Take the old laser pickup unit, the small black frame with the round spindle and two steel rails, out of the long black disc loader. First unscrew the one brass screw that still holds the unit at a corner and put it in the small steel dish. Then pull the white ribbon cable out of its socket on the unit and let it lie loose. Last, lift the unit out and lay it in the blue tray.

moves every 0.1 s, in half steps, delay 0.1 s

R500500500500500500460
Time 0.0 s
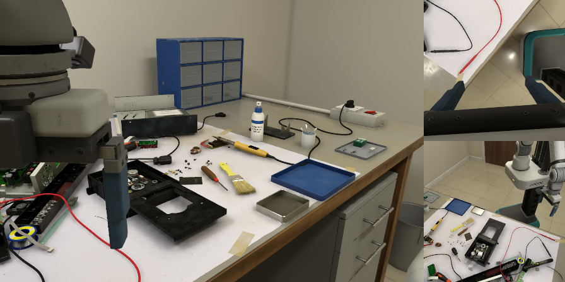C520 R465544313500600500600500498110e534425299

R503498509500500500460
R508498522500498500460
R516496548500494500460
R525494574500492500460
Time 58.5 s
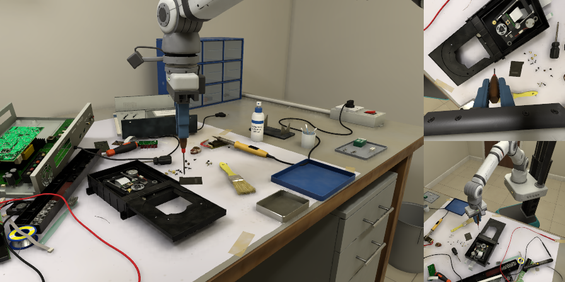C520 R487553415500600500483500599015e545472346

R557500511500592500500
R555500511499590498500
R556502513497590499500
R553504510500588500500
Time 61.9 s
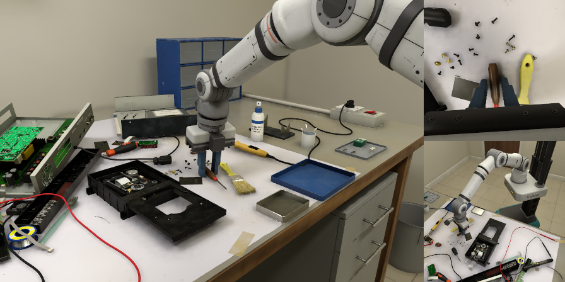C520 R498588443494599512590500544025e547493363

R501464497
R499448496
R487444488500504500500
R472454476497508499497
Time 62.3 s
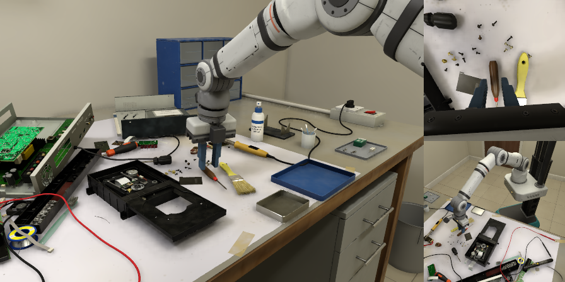C520 R498581442494599512590500544025e547489362

R452472462495512498500
R436488449493516498500
R428498444491518499497
R426502440491518499500
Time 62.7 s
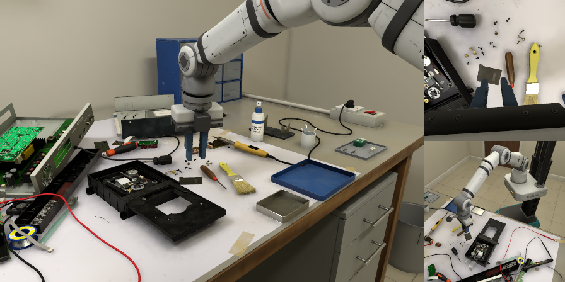C520 R489574434496599510593500536022e543487357

R426502440493520498500
R425500441493520498500
R427502442493518498500
R430504445493518498500
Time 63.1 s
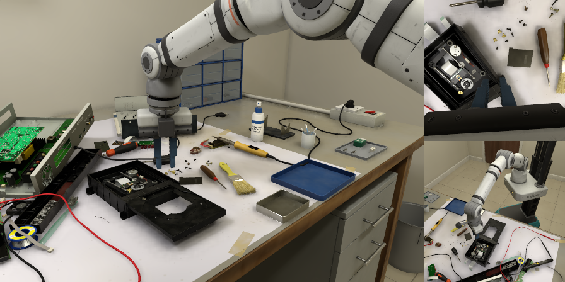C520 R473575421499600504598500522019e534491353

R439510452496514500500
R450516463496508500500
R469518475497504499500
R482514487
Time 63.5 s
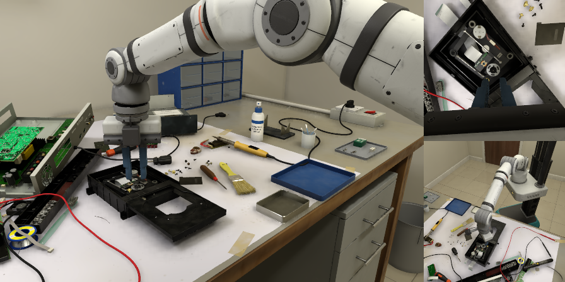C520 R459577411500600500599500512019e526498350

R494506496
hold
hold
hold
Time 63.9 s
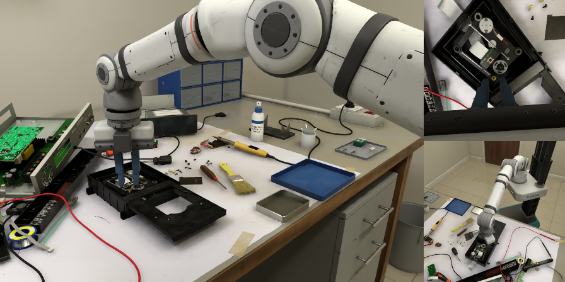C520 R457579410500600500599500511019e524500349

hold
R500504500
R499508503
R499512503501502502500
R499512503
R499510503
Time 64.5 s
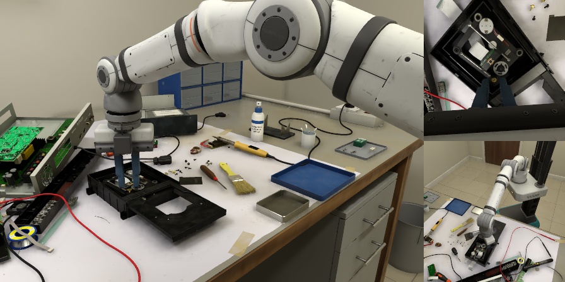C520 R457580410500600500599500510019e524501350

R499510503
R500510500
R502506499
R500504500
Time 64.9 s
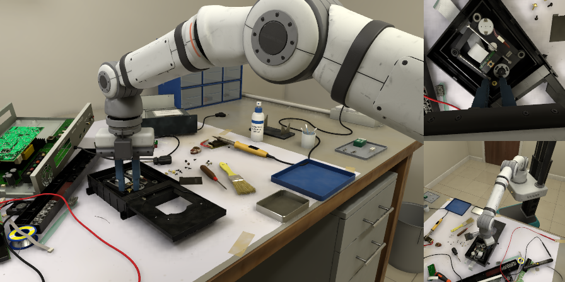C520 R457583410500600500599500510019e524502350

R500504500
hold
R500502500
R500500500
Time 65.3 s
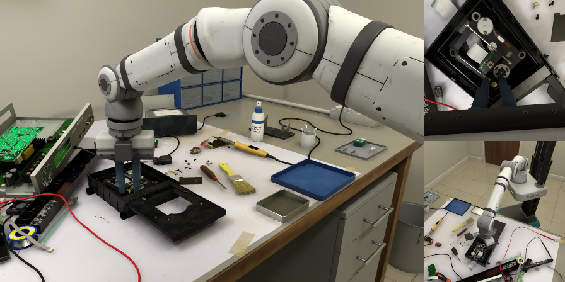C520 R457584410500600500599500510019e524502350

hold
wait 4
R500500500500500500497
hold
hold
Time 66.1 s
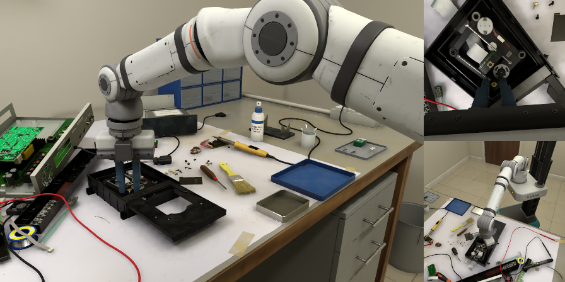C520 R457584410500600500599500510019e524502350

R500500500500500500497
hold
R500500500500500500497
hold
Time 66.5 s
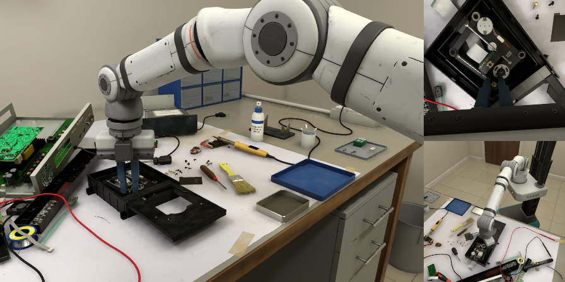C520 R457584410500600500599500510013e524502350

R500500500498500501497
hold
R500500500500500500500
hold
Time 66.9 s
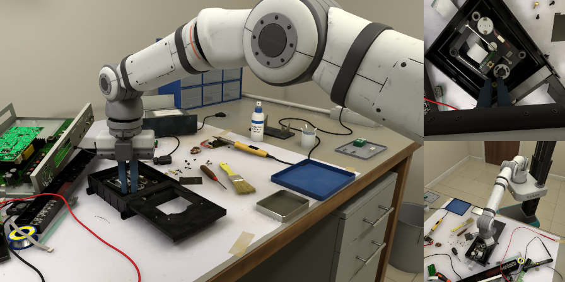C520 R457584410499600500599501510008e524503350

hold
hold
R500494500
R500486500
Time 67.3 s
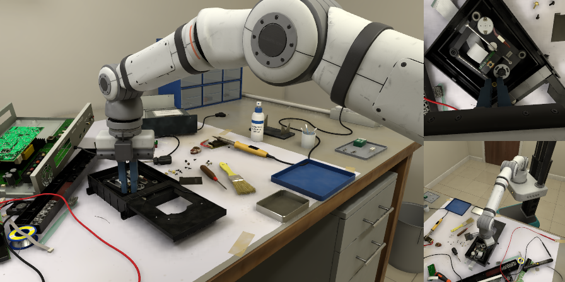C520 R457584410500600500599500510008e524503350

R502470499
R510460498500498500500
R537464497500494500500
R569476496500490500500
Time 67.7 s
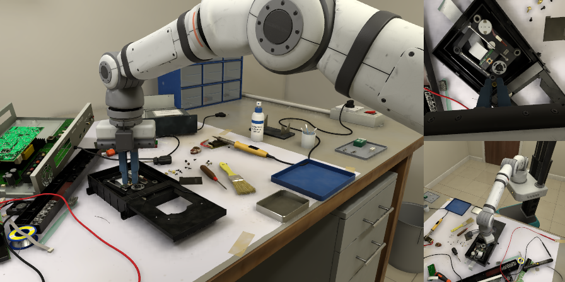C520 R459577410499600500599501511008e525499349

R593486493500488500500
R605494489500486500500
R609498489499486498500
R610498491499486498500
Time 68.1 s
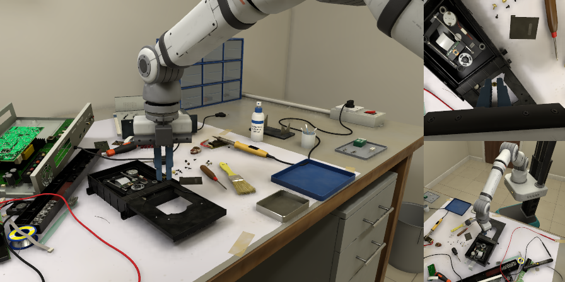C520 R479575408499600500598501521008e536481347

R607500490499486498500
R607498490500486500500
R608498492500486500500
R610498491499484498500
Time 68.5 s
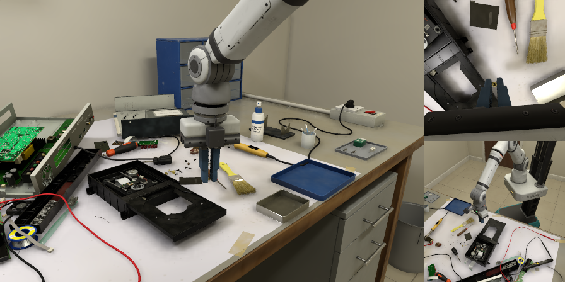C520 R502575406499600500595501531008e549468344

R610500491501484497500
R605500491501486497500
R597504492499490498500
R585512494500492500500
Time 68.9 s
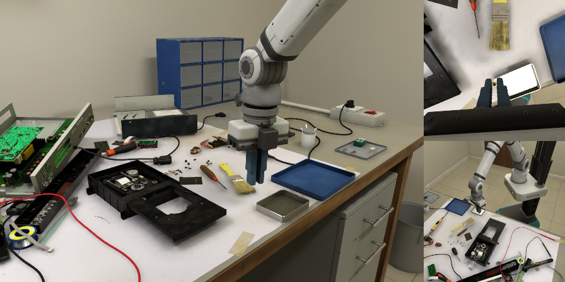C520 R526575404500600500591500541008e561459342

R562518494
R539516496
R516508498499500498500
hold
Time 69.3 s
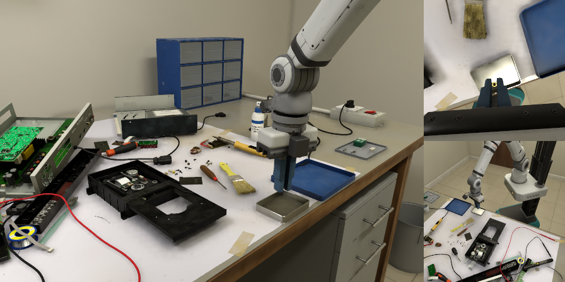C520 R537578403499600500590500544008e567457342

R500500500
hold
R500502500
R500514500
R500526500
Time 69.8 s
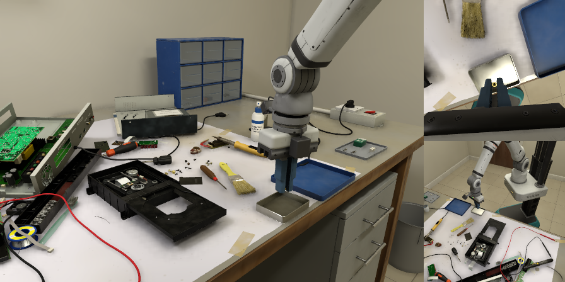C520 R538579403500600500590500544008e567457342

R501532502
R503530501
R502524499
R500516500
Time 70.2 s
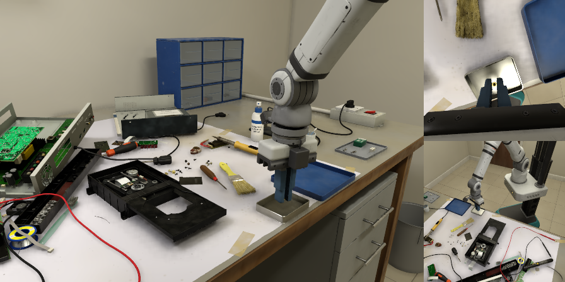C520 R538585403500600500590500544008e566460345

R499508498
R500502500500500500512
hold
hold
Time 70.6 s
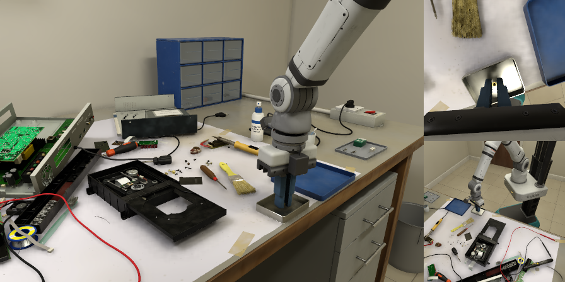C520 R538587403500600500590500544008e565461346

hold
hold
hold
R500482500
R498464501
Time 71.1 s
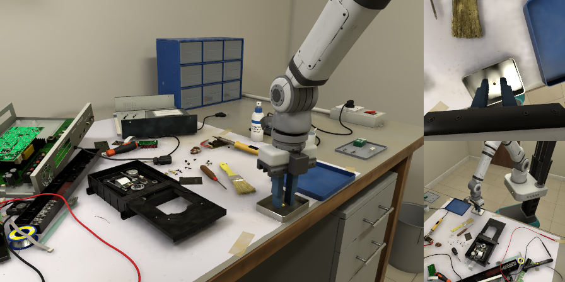C520 R538587403500600500590500544020e566461346

R488448502501498502500
R472444506503496503510
R441462513507492506500
R410484521510488509500
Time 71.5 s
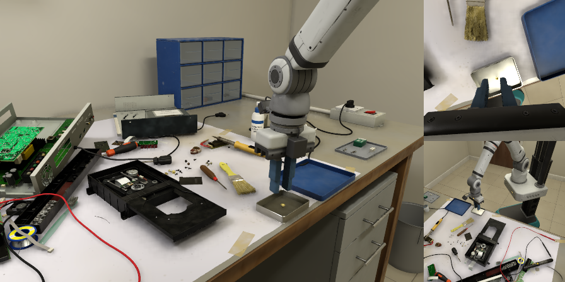C520 R535577404499600501589501545020e567457341

R391498523511484511500
R389500524513484512500
R389500524514484514500
R388500525513484512500
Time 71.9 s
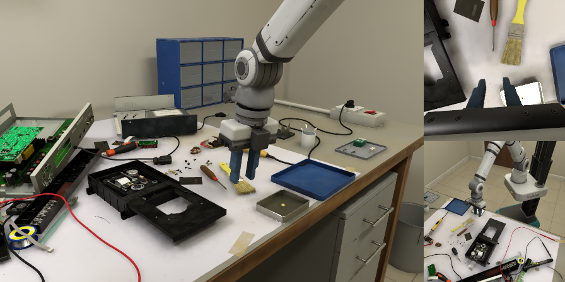C520 R514575409491599509584503554030e559461342

R386500525513484512500
R388500525515484512500
R390498526515484512500
R388498527515486512500
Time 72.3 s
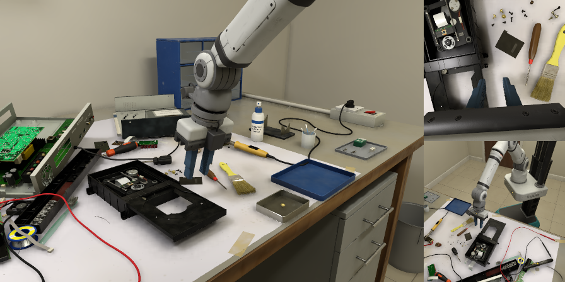C520 R489575414481597517576504564030e549468344

R388500525517486511500
R389500524517484511500
R396504524514486510500
R408510522512490508500
